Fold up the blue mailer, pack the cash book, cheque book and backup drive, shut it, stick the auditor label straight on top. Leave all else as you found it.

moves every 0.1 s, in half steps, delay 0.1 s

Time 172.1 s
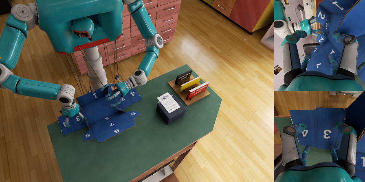C554 R413723366490599494596508473084t500451623i549500623m500549623r452500623e349651381 L458708391415522451479570568088t500550623i550500623m500450623r450500624e526690485

R499502503502500495500 Lr498500500
R494512500506502487500
R491518499507502485500
R493520498506502487500
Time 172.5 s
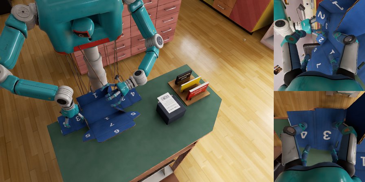C554 R413725366495600497596504473084t500451623i549500623m500549623r452500623e347652381 L458708391415522451479570568090t500551623i552500623m500448623r449500624e526690485

R497514499504502492500 L509498507i501500500
Ri499500500 L529496517t500501500m500499500
R498508501501500502500 L546496524e529492528
L555494530
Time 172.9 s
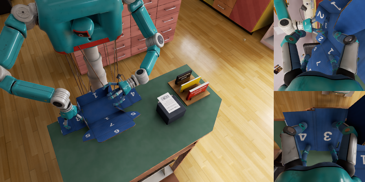C554 R413726366501600499596499472084t500451623i550500623m500549623r452500623e344654382 L462707393416522451479570568090t500552623i552500623m500448623r450500624e528690487

Rr499500501 L558490533
L555486532
Ri498500501m500500501 L539484522508500487500
L517480507519502468500
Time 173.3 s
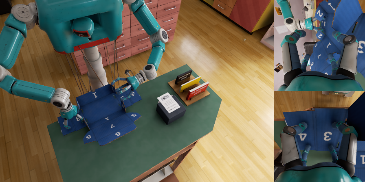C554 R413726366501600499596499472084t500451623i549500623m500549623r452500623e344653382 L474705400416523451480570569091t500551623i552500623m500448623r451500624e535688495

L501480497527502455500t500502500i501500500m500499500r497500500
L496482495531500449500
L497482497530498447500
Rr498500501 L497484497530498447500i501500500
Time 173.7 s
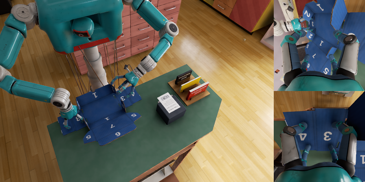C554 R413726366501600499596499473084t500451623i549500623m500548623r452500623e344653382 L474702400429559460502558581093t500553623i553500623m500447623r447500624e547670486

L494490494531500449500
Ri497500501 L488498489531500449500
R498510501m500501500r498500500 L485506488530498447500
L483510489528498448500
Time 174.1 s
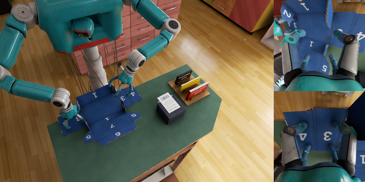C554 R413726366501600499596499473084t500451623i549500623m500548623r452500624e344653382 L474702399459588477521534592094t500554623i553500623m500447623r447500624e545654468

Rr497500500 L484510491529500450500
L484510491531500449500
Ri497500500 L487506492524500460500
L492502496510500480500
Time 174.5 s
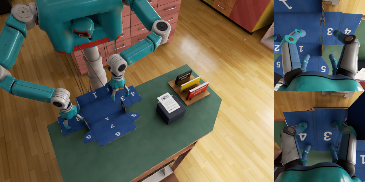C554 R413726366501600500596499473084t500451623i549500623m500549623r452500623e344653382 L471705398495600497528504596094t500554623i553500623m500447623r447500624e528644450

L500500500502500495500
hold
Ri496500500r497500500
L500518500
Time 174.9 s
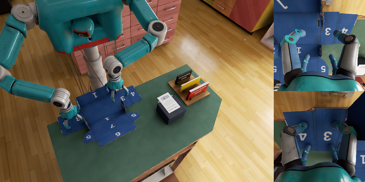C554 R413726366501600499596499472084t500451623i549500623m500549623r452500623e344653382 L471705398500600500528500596094t500554623i553500623m500447623r447500624e523643446

L503550501
Rr496500500 L503574503
L501582502e487538505
L500572500
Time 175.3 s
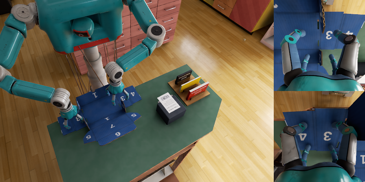C554 R413726366501600499596499472084t500451623i549500623m500548623r452500623e344653382 L471717398500600500528500596094t500554623i553500623m500447623r447500624e522648447

Ri496500501 L499552498
R497500499r496500501 L500536500
R497486492 L500528500
R504466480 L501524502
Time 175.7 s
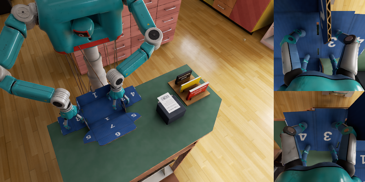C554 R412726366500600500596500472084t500451623i547500624m500549623r449500623e344653382 L471727398500600500528500596094t500554623i553500623m500447623r447500623e520654448

R515448463i501500500r502500500 L501524502m500499500
R525448462i503500500m500499500r503500500 Lr499500500
R530462477
R533478497 Lm500499500
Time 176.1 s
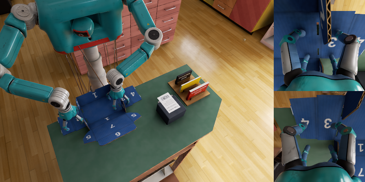C554 R416716360500600500596500472084t500451623i547500624m500549623r450500624e347649380 L471727398499600500528500596094t500554623i553500623m500447623r447500623e520654448

R534490514 Li501500501
R538500523
R541508522
R543514515 L501524502m500498500
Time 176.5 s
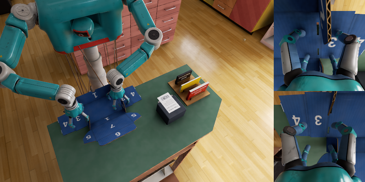C554 R424715363500600500596500473084t500451623i548500624m500548623r450500624e353649380 L471727398499600500528500596094t500554623i553500623m500447623r446500623e520654448

R542522506 Lr499500501
R536528500m500501500e539512503
R530534494e535512505 Li501500502
R521530493
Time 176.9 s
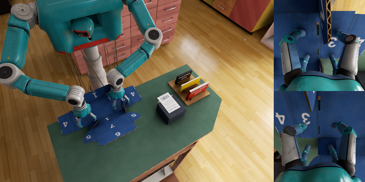C554 R432720365500600500596500472083t500451623i548500624m500548623r450500624e361652380 L471727398499600500528500596094t500554623i553500623m500447623r446500623e520654448

R509516495m500502500
R493494498
R475466502m500504500 Lm500501500
R456452496
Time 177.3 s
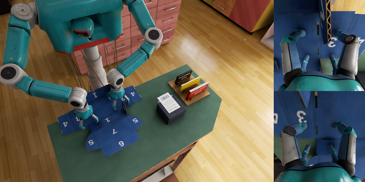C554 R433721365500600500596500473084t500451623i548500624m500549623r450500624e364653381 L471727398499600500528500596096t500554623i553500623m500445623r446500623e520654448

R440458485 Li502500501
R436478475m500499500 Lr499500502
R440496466i500500499m500499500 Lt500499500
R446502485
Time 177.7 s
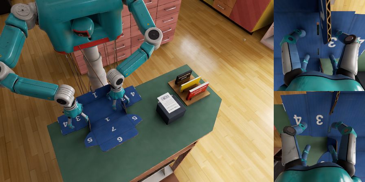C554 R420714361500600499596500473085t500451623i548500624m500550623r450500624e352648379 L471727398499600500528500596095t500554623i553500623m500446623r446500623e520654448

R453494523
R463492553 Li503500502
R475498564 Lt500501500
R497502554
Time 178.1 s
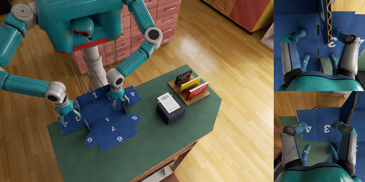C554 R411713368500600499596500473085t500451623i548500623m500549623r450500624e341647381 L471727398500600500528501596094t500553623i553500623m500446623r446500624e520654448

R529500534
R547504520 Li504500501
R548508517e546510493
R541514522i501500501e539508495 Li504500501r499500500
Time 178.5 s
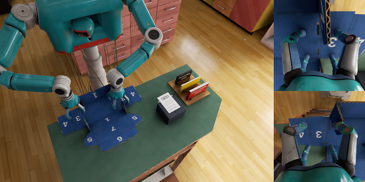C554 R417714375500600500596500473085t500451623i548500623m500549623r450500624e344649381 L471727398499600500528501596095t500554623i553500624m500446623r446500624e520654448

R533522527e530516500 Li504500501
R523528530
R510532530 Li504500501
R502526525i501500500 Lr499500501
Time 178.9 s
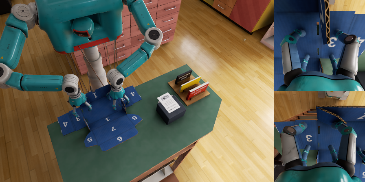C554 R423719382500600500596500472085t500451623i548500624m500549623r450500624e351652381 L471727398499600500528501596095t500554623i553500623m500446623r446500623e520654448

R499512511
R498494494i503500500 Li505500500
R494470477i505500500
R484452465
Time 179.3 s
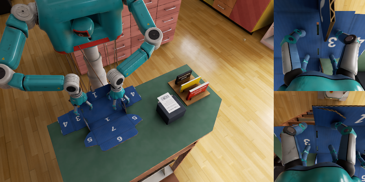C554 R423720383500600500596500473085t500451623i547500623m500549623r450500624e351654381 L471727398499600500528501596095t500554623i553500623m500446623r447500623e520654448

R471448466 Lt500499500
R461448480i501500500
R460442499i499500500
R467452509 Li505500501
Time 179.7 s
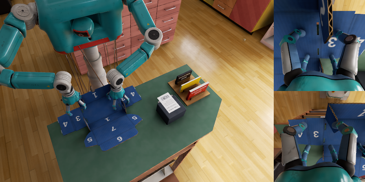C554 R416709378500600500596500473085t500451623i550500623m500549623r450500624e345647380 L471727398499600500528500596095t500554623i554500623m500446623r446500623e520654448

R485474505
hold
hold
hold
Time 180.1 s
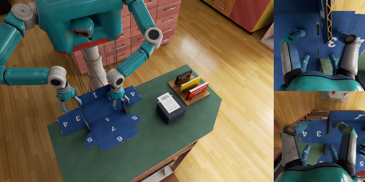C554 R413704380500600500596500473085t500451623i549500623m500549623r450500624e340643380 L471727398499600500528500596095t500554623i554500623m500446623r447500623e520654448

hold
R501500496
R502502493 Lr498500501
Lr498500502
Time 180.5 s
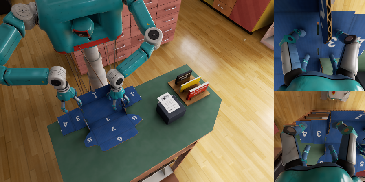C554 R413704379500600500596500472085t500451623i549500623m500549623r450500624e340643380 L471727398499600500528500596095t500554623i554500623m500446623r447500623e520654448

Li505500502
hold
hold
R519500525t500495500i505500500m500505500r496500500 Li506500501
R539500552t500487500i513500500m500513500r487500500
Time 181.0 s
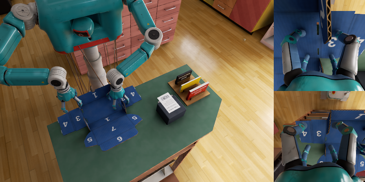C554 R413704380500600500596500472085t500451623i549500623m500549623r450500624e341643380 L471727398499600500528501596094t500553623i553500624m500446623r447500624e520654448

R549500563t500478500i521500500m500521500r479500500
R549502561t500482500i519500500m500519500r481500499 Lr498500500
R548512553r489500499 Li506500500r497500500
R544528542t500496499i504500499
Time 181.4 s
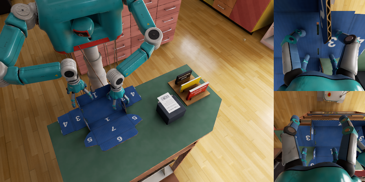C554 R423705393500600500596500473126t500429624i571500624m500571623r429500624e351647379 L471727398499600500528501596094t500553623i553500624m500446623r447500624e520654448

R529546522t500499500
R511560507 Li506500500
R503564497
R503560490
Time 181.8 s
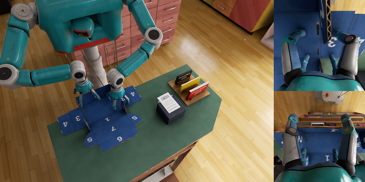C554 R429716398500600500596500472126t500427623i573500623m500573623r427500623e358654381 L471727398499600500528501596094t500553623i554500623m500446623r447500623e520654448

R509546482
R514528472 Lt500501500
R515514469
R517506469t500501500
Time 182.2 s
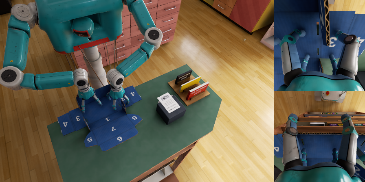C554 R431724394500600500596500472126t500426623i573500623m500573623r427500623e360659383 L471727398499600500528500596094t500553623i554500623m500446623r447500623e520654448

R517504469 Lr496500501
R514504472t500502500
R507510485 Li507500501
R504518492e504502501
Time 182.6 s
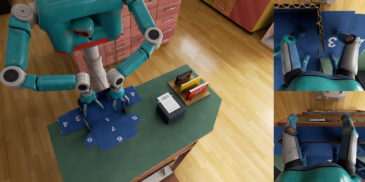C554 R433725389500600500596500472126t500427623i573500623m500573623r427500623e362659383 L471727398499600500528500596095t500554623i554500623m500446623r447500623e520654448

R499520498 Lr496500500
R499516498m500499500 L501520502
R499516498i499500501 L503496501
L503466501
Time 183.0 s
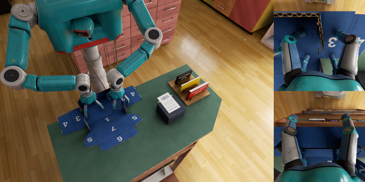C554 R434727389501600498596498472126t500428623i573500623m500574623r426500623e362659383 L471727398499600500528501596095t500554623i554500624m500446623r446500623e520654448

Rm500499500r502500500 L499426498i502500500r501500500
L501404496499500503500i496500499
R497514499m500498501r502500501 L511420488493496523500i495500499r503500500
L522444478487492547500i496500499
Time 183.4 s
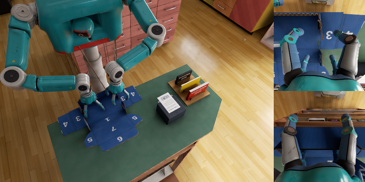C554 R434727389502600498596498473126t500428623i574500623m500574622r426500622e362659383 L471712398497600499528502596095t500554623i557500624m500446623r445500623e523648448

Rt500500501i498500501r503500502 L527458474484490556500e568518555
L524462471484490556500i499500500
L519470468482490559500
R497514499i498500500m500497501r504500501 L519480468482490559500
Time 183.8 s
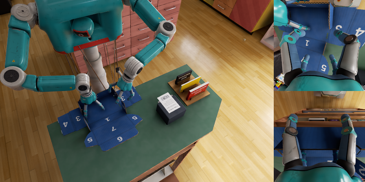C554 R434727389502600498596498472126t500427623i573500623m500574623r426500623e362659383 L475702392458589486515522596095t500554623i554500623m500446623r446500623e536651458

L519484468482490559500t500499500
Rt500501500m500497502 L518486466482490557500
Rr504500502 L514490468482490557500
Ri501500500m500496502 L512496466484490556500
